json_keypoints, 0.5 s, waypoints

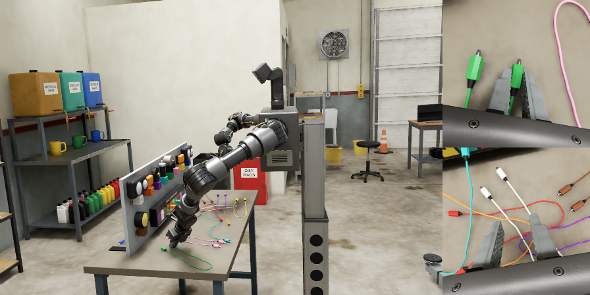R 468 -319 984, 50 0 -87, 0 -100 0, 33. L 559 218 816, 47 -38 -80, -62 -78 0, 14. Base. Camera 23 1906 1584, 16 -97 -17, -99 -15 -5
{"right": {"points": [408.4, -319.3, 1088.2, 468.0, -292.6, 984.1, 468.2, -346.1, 984.2]}, "left": {"points": [503.3, 263.0, 912.3, 548.6, 204.5, 816.3, 570.0, 231.3, 816.2]}, "base": [0.0, 0.0, 0.000]}

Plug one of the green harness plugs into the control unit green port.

{"right": {"points": [408.5, -319.3, 1087.9, 468.2, -292.6, 983.8, 468.3, -346.0, 983.9]}, "left": {"points": [500.3, 266.0, 972.1, 547.9, 210.4, 876.0, 565.1, 232.3, 875.9]}, "base": [0.1, 0.0, 0.000]}
